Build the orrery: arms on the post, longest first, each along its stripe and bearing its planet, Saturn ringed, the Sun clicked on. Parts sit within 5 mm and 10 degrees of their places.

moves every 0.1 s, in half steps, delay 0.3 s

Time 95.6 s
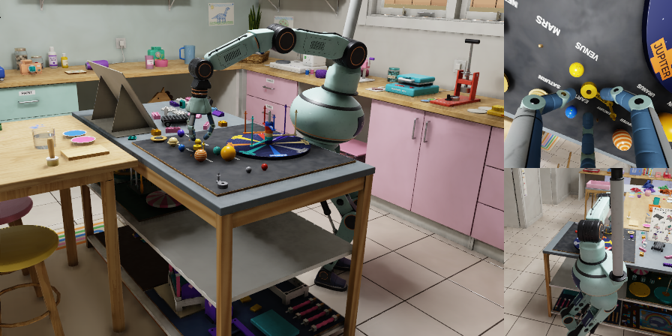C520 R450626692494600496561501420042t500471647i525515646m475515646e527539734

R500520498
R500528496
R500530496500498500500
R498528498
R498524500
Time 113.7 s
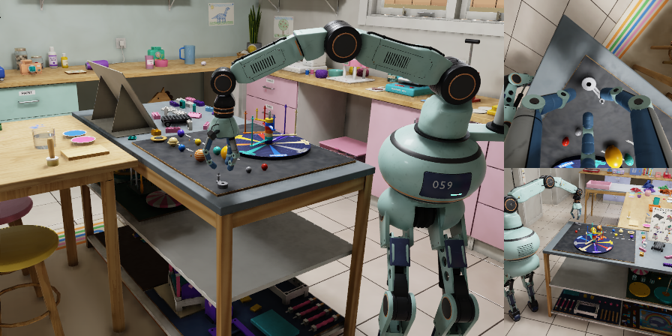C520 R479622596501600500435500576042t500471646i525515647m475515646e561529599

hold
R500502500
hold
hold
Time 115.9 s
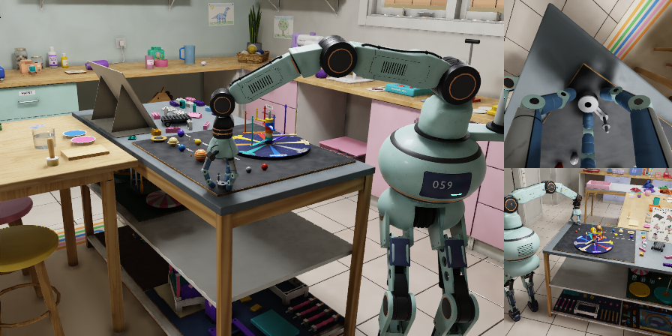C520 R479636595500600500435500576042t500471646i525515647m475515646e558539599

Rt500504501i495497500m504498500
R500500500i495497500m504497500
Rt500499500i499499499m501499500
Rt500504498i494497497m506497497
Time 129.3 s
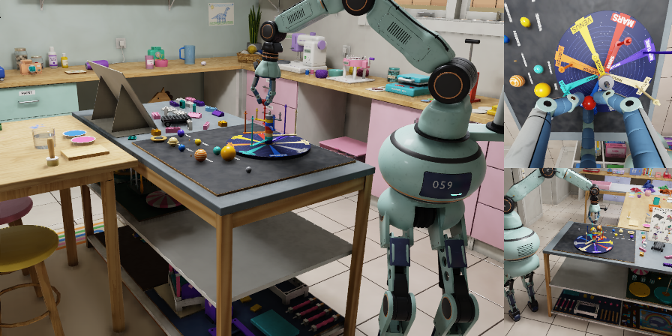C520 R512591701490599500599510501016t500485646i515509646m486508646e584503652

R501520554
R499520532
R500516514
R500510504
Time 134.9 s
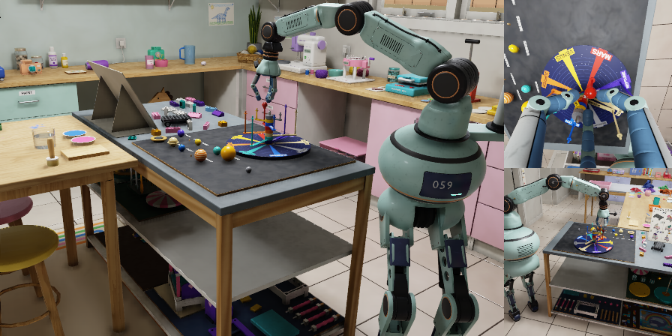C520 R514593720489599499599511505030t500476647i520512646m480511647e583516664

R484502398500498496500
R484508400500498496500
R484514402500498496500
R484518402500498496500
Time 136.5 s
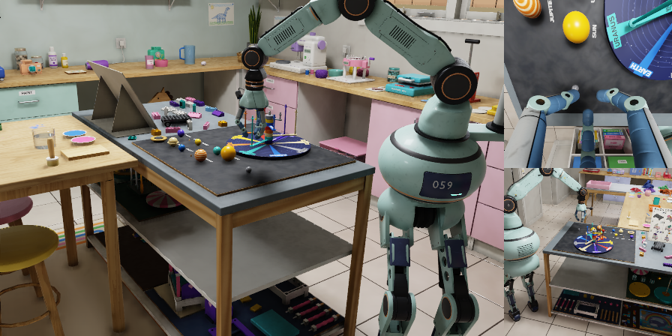C520 R501612636500600500599500511030t500476647i520512646m480511646e572504617

R498544486
R500528496
R500516500
R500506500
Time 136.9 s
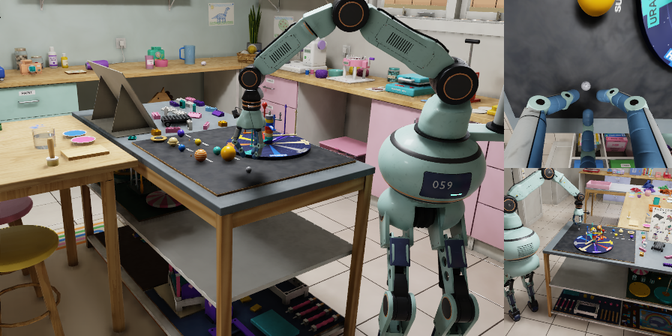C520 R500624628500600500599500511030t500476647i520512646m480511646e568510613

hold
R500500500
hold
hold
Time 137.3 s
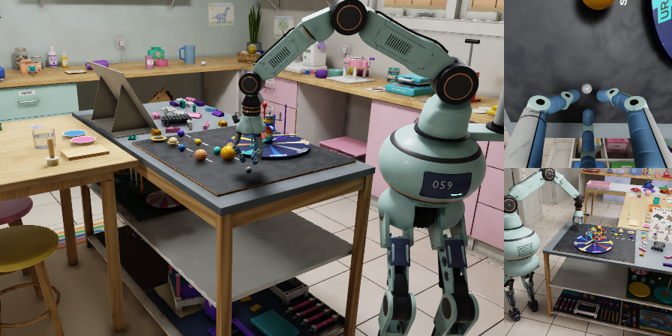C520 R500627628500600500599500511030t500476647i520512646m480511646e567511613

R496508502
R494518504
R492526504498500498500
R494530502
R496528502
R498522500
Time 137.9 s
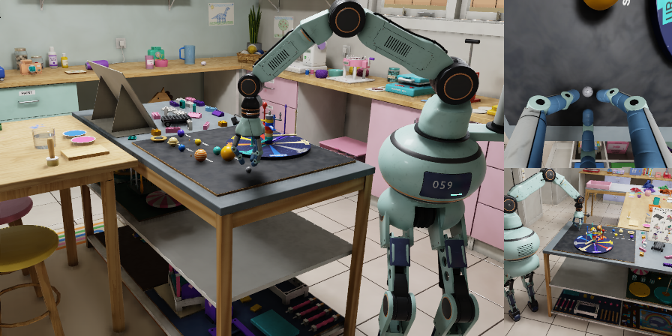C520 R499629629500600500599500511030t500476647i520512646m480511646e567513614

R500514500
R500508500
R500504500
hold
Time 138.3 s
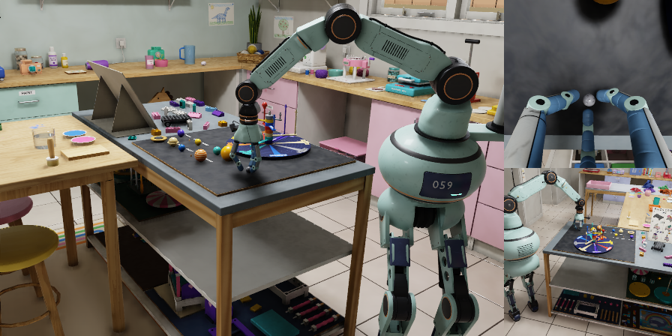C520 R498635629501600499599499511030t500476647i520512646m480511646e564518614

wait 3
Rt500506500i496497500m504498500
R500502500
Rt500506499m504498500
Rt500506500i496498500m504497500
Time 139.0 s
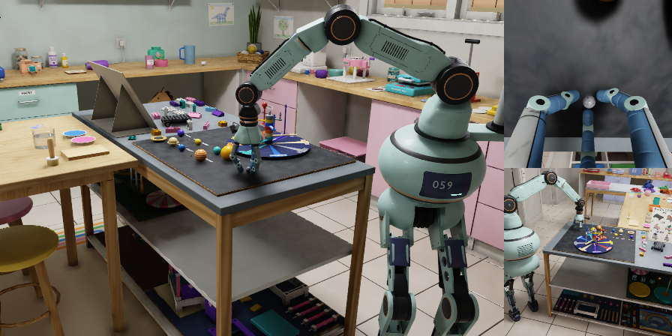C520 R498635629501600499599500511030t500477647i520512646m480511646e564519614

Rt500506500i496498500m504497500
Rt500505500i496498500m504497500
Rt500502499i498499499m502499499
Rt500505497i494496496m507496496
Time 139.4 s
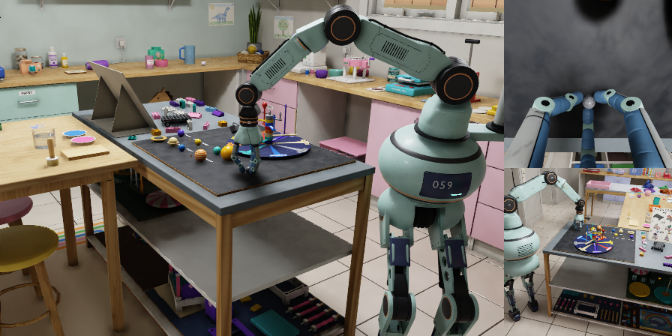C520 R498636629501600499599500511018t500484647i516509647m485509647e564519614

Rt500508496i490494494m511494494
hold
R500494500t500507496m509495495
R500482500
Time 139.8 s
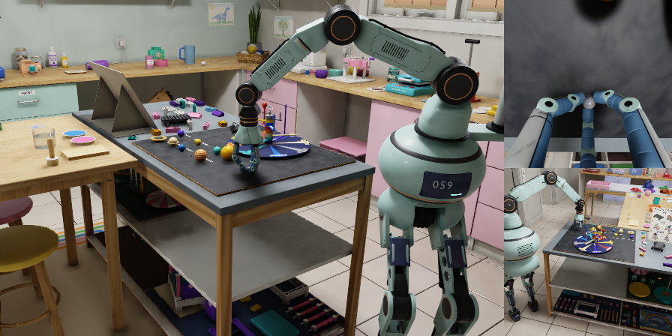C520 R498635629501600499599500511016t500486647i515509647m486508647e564519614

R504468504
R508456514
R511444530
R519436552
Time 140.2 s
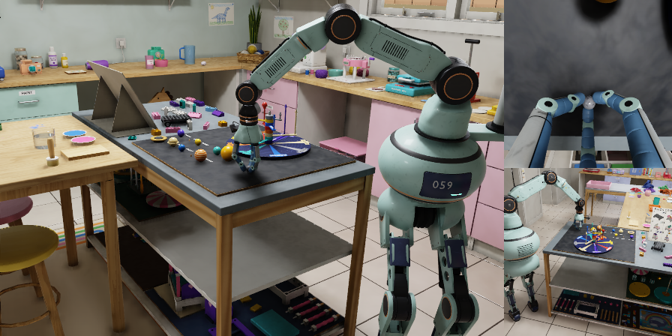C520 R498634629500600499599500511015t500486646i514508646m486508646e564518614

R526434569500502500500
R530436577
R532444577
R532448579
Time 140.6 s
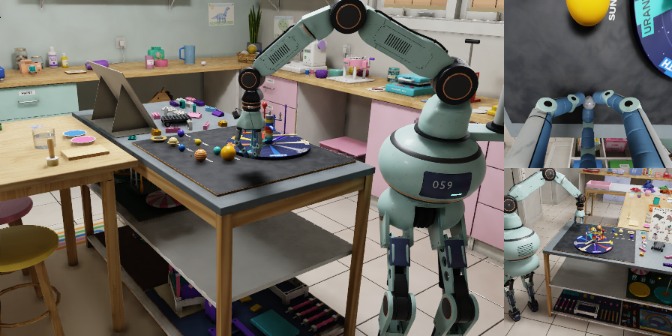C520 R501622635500600499599500511015t500486646i514508646m486508646e569509617

R532450581
R532452583
R534454585
R534458585
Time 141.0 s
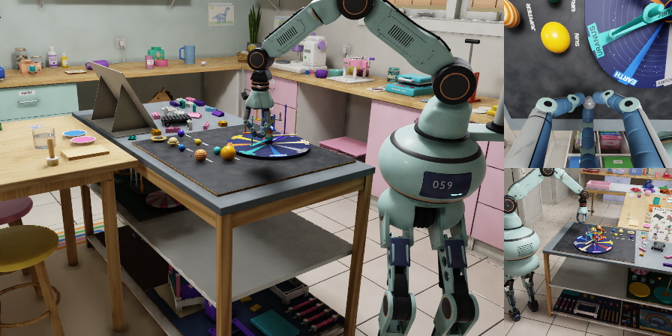C520 R508609653500600499599500511015t500486646i514508646m486508646e576500625

R534462587
R536466589
R534470587
R532480581
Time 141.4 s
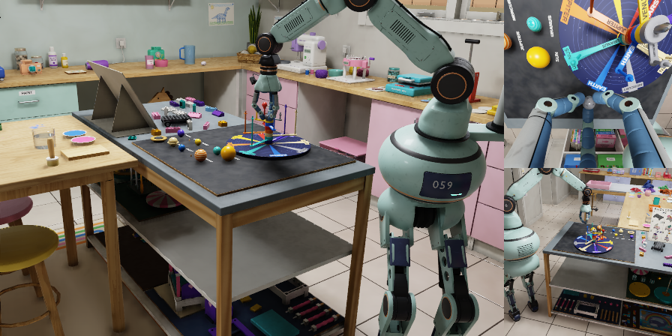C520 R515599671500600499599500511015t500486646i514508646m486508646e582496634

R526494567
R519508548
R511514528
R506512514
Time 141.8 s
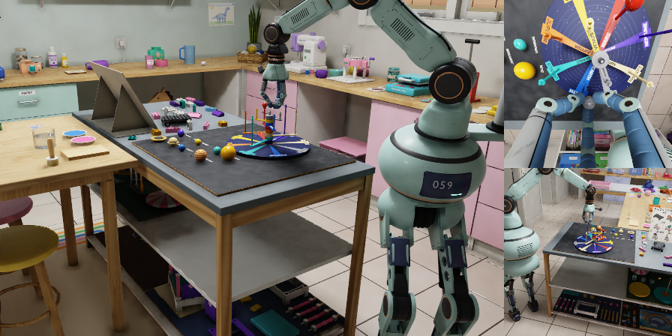C520 R522593689500600499599500511015t500486646i514508646m486508646e586495643

R502508504
hold
hold
hold
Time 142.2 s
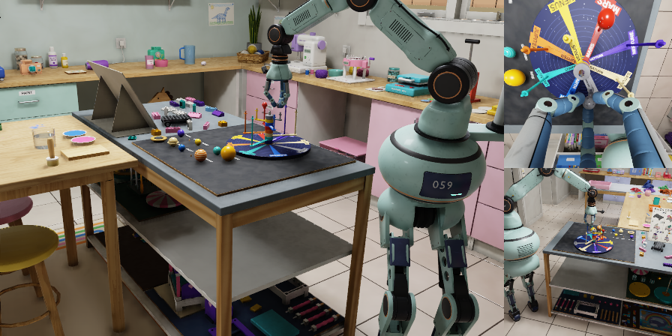C520 R525595697500600499599500511015t500486646i514508646m486508646e587497648

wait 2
R506506496
R510510492500502498500
R508510494
R502510498500500500500
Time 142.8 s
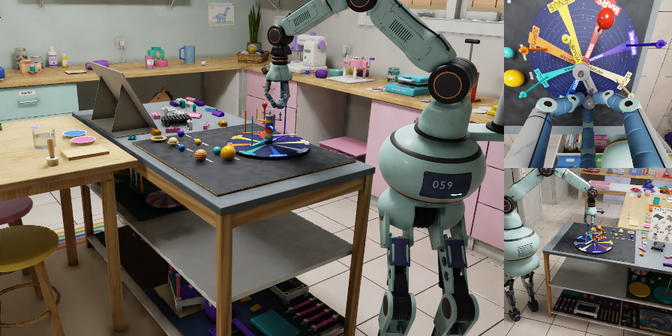C520 R525596697500600500599500511015t500486646i514508646m486508646e587497648

R500512500
R500512500
R500510500
R500508500
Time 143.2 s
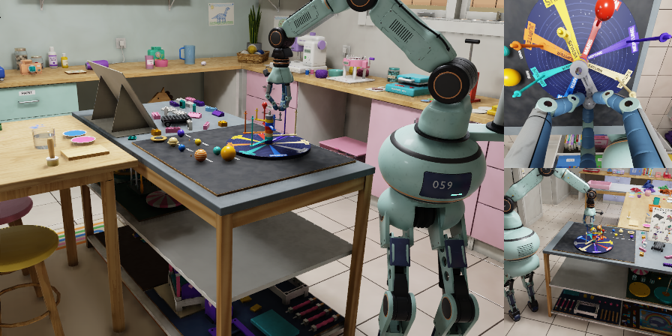C520 R527598696501600500599499510015t500486646i514508646m486508646e587497647

R500506500
hold
hold
hold
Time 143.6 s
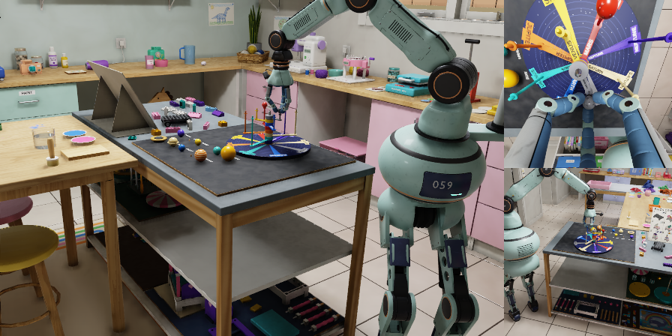C520 R527600696501600500599499510015t500486646i514508646m486508646e586497648

hold
R500502500t500503499i495497498m505498498
R500504500t500499500i499500500m501500500
Rt500498500i502501500m498501500
Rt500496500i504502500m496502500
Rt500494500i505503500m495503500
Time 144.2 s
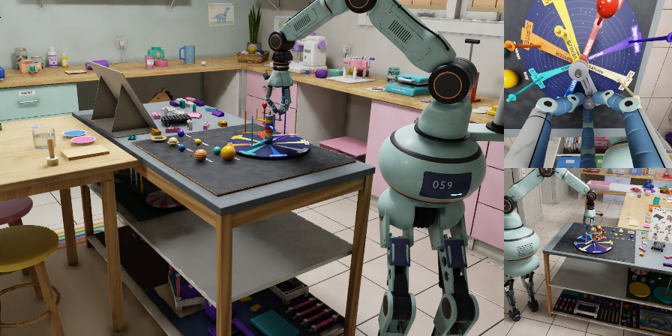C520 R527601696501600500599499510016t500485647i515508646m486508647e586498648

Rt500494500
Ri501501500m498501500
hold
R500498500
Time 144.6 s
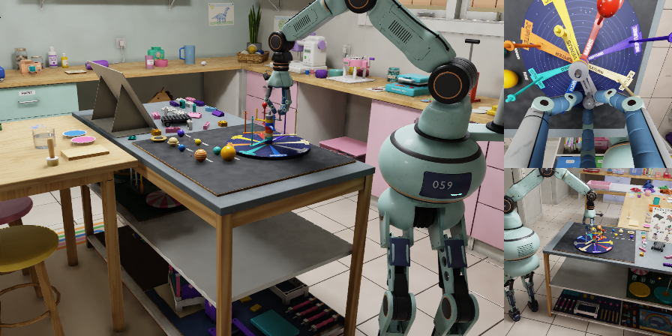C520 R527601696501600500599499510025t500481647i519511646m482510647e586498648

R500486500
R500470500
R500452498
R498440494500498500500
R496432480500490500500
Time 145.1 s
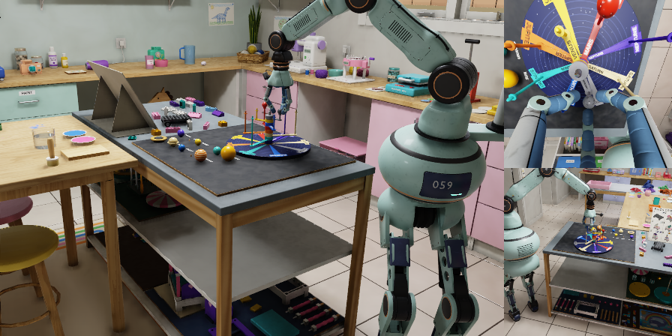C520 R527600696501600500599499510028t500478646i519511647m481511647e586497647

R493430464500484500500
R491440454500480500500
R489454450500482500500
R491466456498486500500
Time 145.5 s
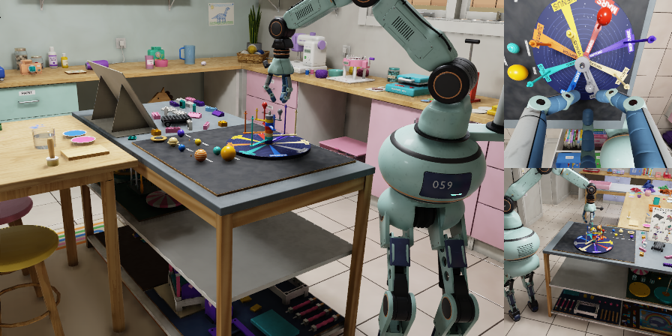C520 R526585693500600500599500515028t500478646i519511647m481511647e591490642

R493476468498492500500
R496486480
R498492490
R498496496
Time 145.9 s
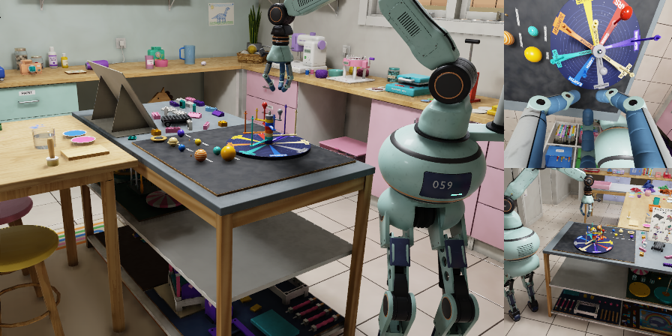C520 R524576683500600500596500527028t500478646i519511647m481511647e593486636

hold
hold
hold
B498502500
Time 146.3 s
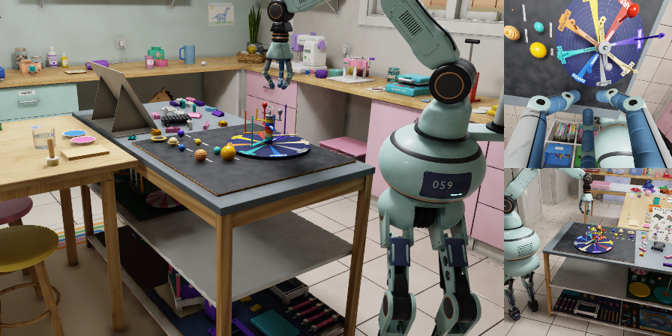C520 R524574681500600500596500527028t500478646i519511647m481511647e593486635

B492508500
R502500502 B484517500
B477524500
B472528500
B471530501
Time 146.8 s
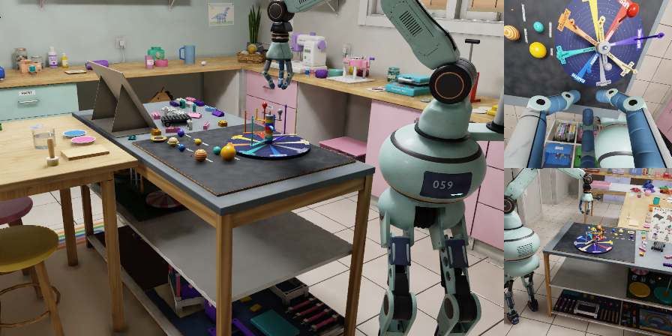C520 R524574681500600500596500527028t500478646i519511647m481511647e594486637

B473528501
B478523500
B485516500
B493507500
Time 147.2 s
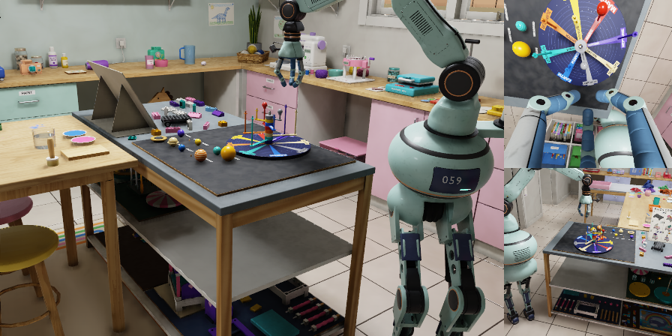C520 R538574694500600499596500527028t500478646i519511647m481511647e609486650

B492504500
B482508500
B468516500
B457522500
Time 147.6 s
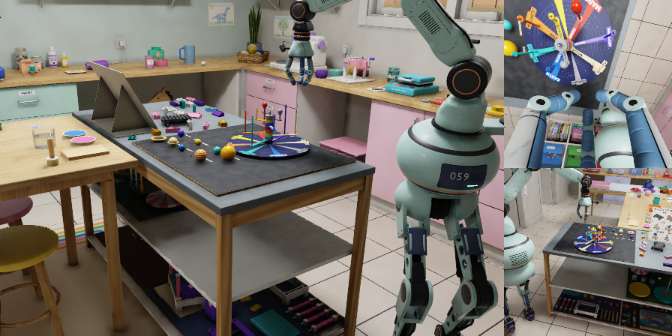C520 R545574700500600499596500527028t500478646i519511647m481511647e614486655

B454523499
B457521499
B466517500
B481509500
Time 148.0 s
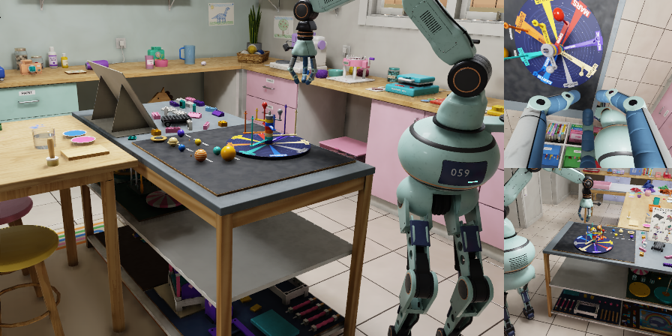C520 R550574712500600500596500527028t500478646i519511647m481511647e619486666

B492503503
B488501512
B473502525
B458503537
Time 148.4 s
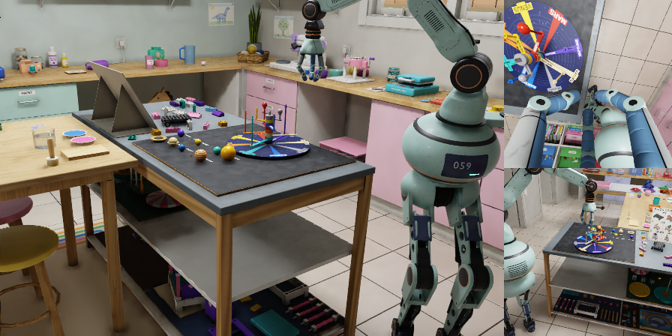C520 R558574728500600499596500527028t500478646i519511647m481511647e627486681

B447504545
B441504549
B442504549
B448504544
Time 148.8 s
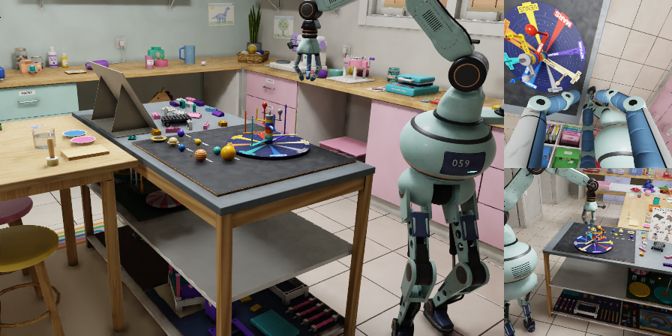C520 R554574728500600500594500534028t500478646i519511647m481511647e626486687

B460504535
B473503524
B488501511
B493499507
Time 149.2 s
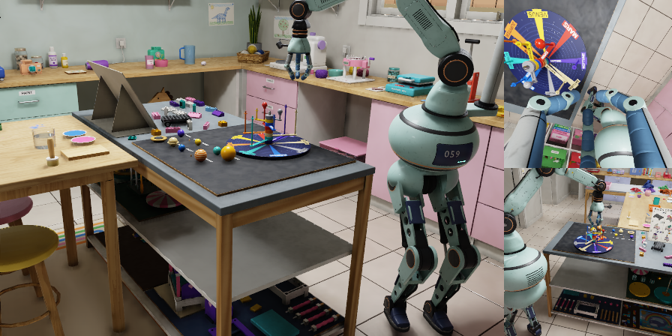C520 R545574734500600499588500547028t500478646i519511647m481511647e622486703

B487496512
B475493523
B462490534
B452487543
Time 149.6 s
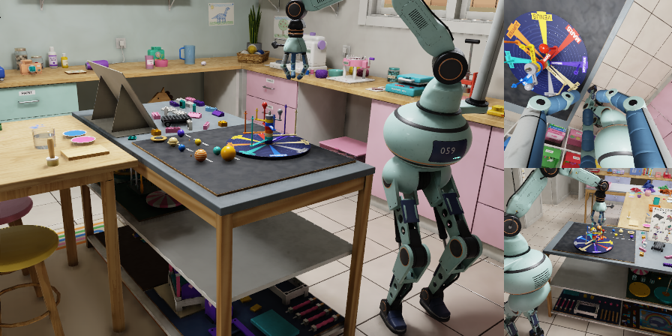C520 R542574734500600500586500551028t500478646i519511647m481511647e620486708

B445485550
B441483555
B438482557
B437482558
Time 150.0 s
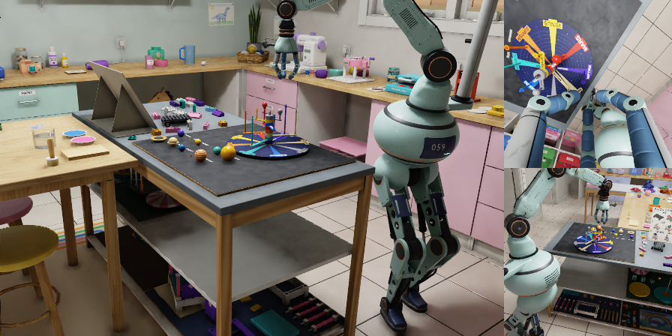C520 R531574734500600500581500559028t500478646i519511647m481511647e611486716

B440483556
B445484551
B452486544
B461489537
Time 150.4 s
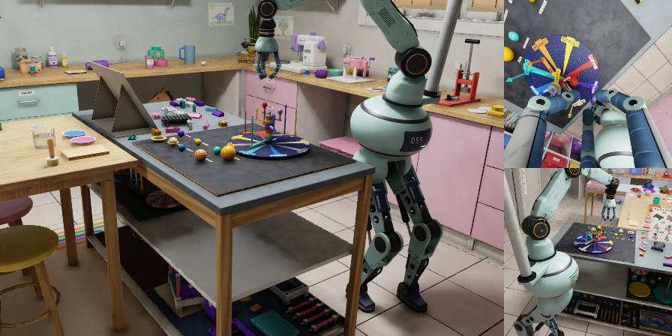C520 R509574731500600500568500573028t500478646i519511647m481511647e590486729

B472492527
B483496516
B492499507
B492502507
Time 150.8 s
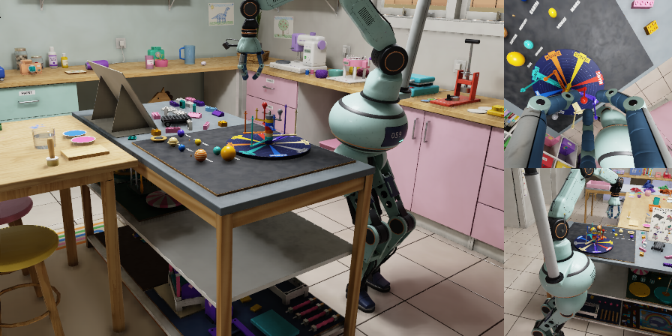C520 R496575726501600500559500581028t500478646i519511647m481511647e579486733

B483504515
B470506526
B457507536
B448508544
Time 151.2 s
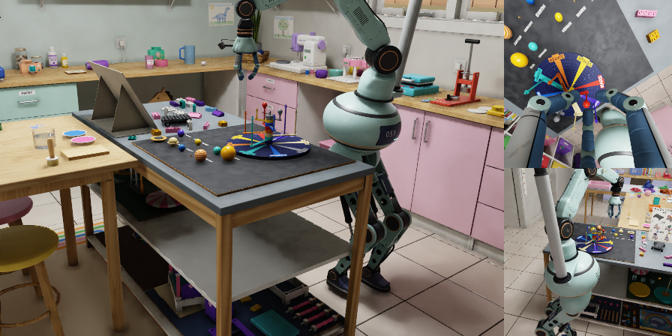C520 R493574724500600500556500583028t500478646i519511647m481511647e574486735

B443509549
B438509554
B435509556
B437510554
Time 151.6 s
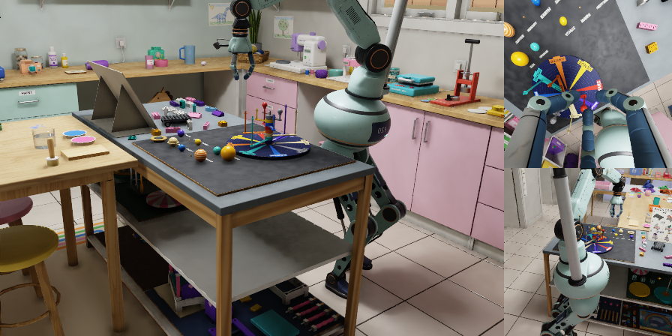C520 R488574725500600500547500588028t500478646i519511647m481511647e568486743

B439510552
B444508549
B451507543
B460506535
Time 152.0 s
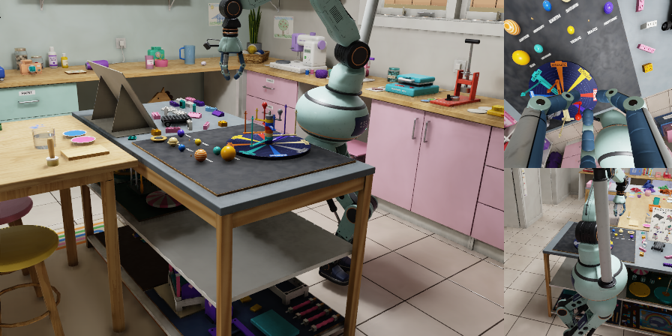C520 R478574724500600500532500595028t500478646i519511647m481511647e555486755

B470505526
B483504515
hold
hold
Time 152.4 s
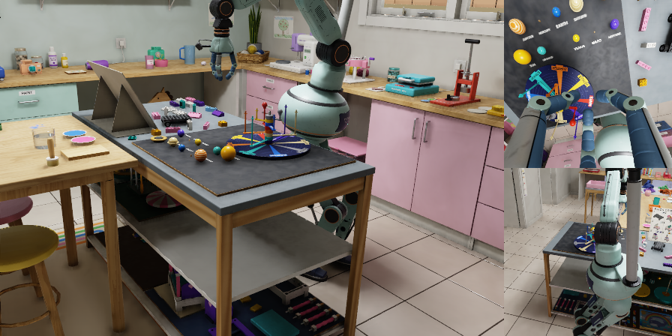C520 R470574721501600500518500598028t500478646i519511647m481511647e542486763

hold
hold
hold
hold
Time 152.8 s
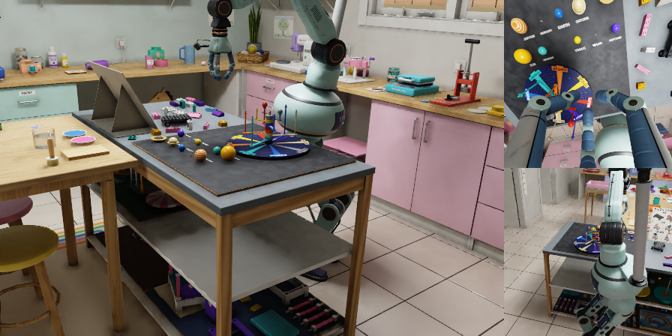C520 R470574721501600500517500599028t500478646i519511647m481511647e541486764

hold
R488502504t500494500i505503500m495503500
R472508507
R458524509500502500500
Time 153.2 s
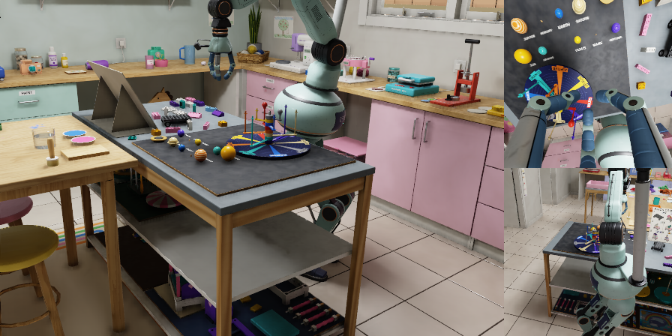C520 R470574721501600500517500599028t500478646i519511647m481511647e541486764

R450542511
R442556515500502500500
R436562516500504502500
R436568516
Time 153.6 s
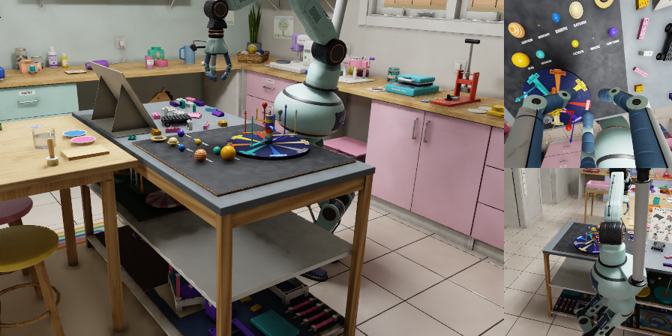C520 R465577722501600500517500598038t500472646i523514647m477513647e537489763

R438572516500502500500
R440572515500502500500
R440572513500502502500
R444574513500502502500
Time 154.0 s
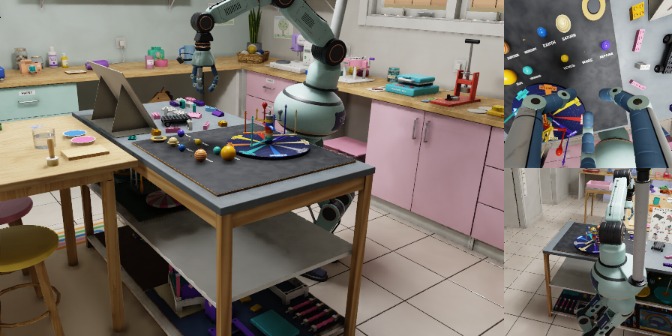C520 R451590726500600500519500598040t500472646i524514647m476514647e525500763

R448576513500504502500
R456572511
R464566509
R474556507
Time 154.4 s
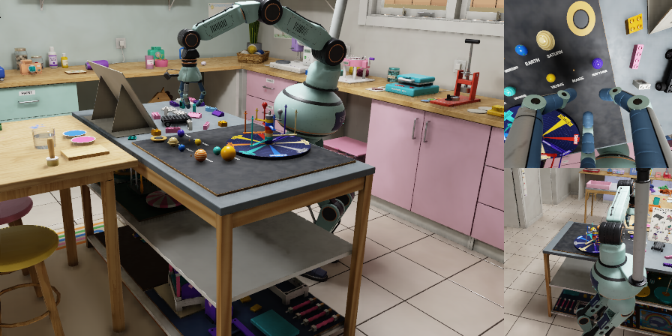C520 R438606729501600501521499598040t500472646i524514647m476514647e513517763

R484542504
R492526502
R498514500
hold
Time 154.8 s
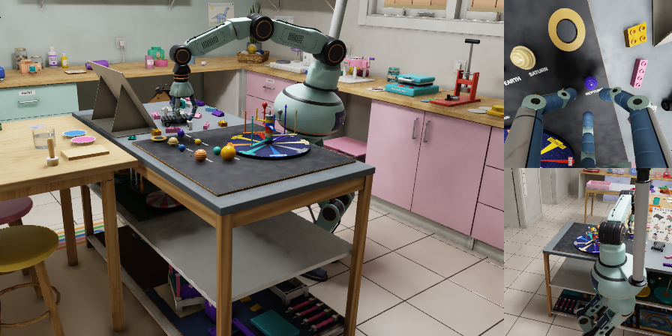C520 R430620731501600501522499597040t500472646i524514647m476514647e506532763

hold
R500500500
hold
hold
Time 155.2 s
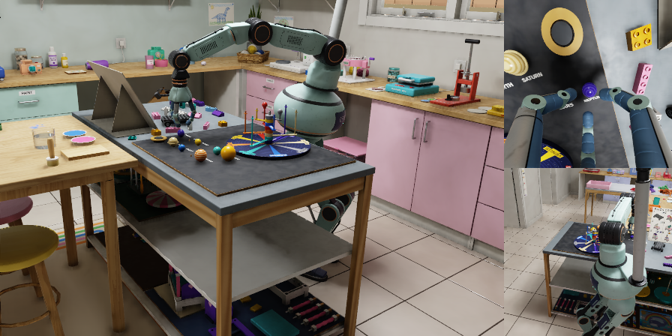C520 R429624731500600500522500597040t500472646i524514647m476514647e505535764

R500510500
R498522500
R498530502
R498530502498500500500
R500530500
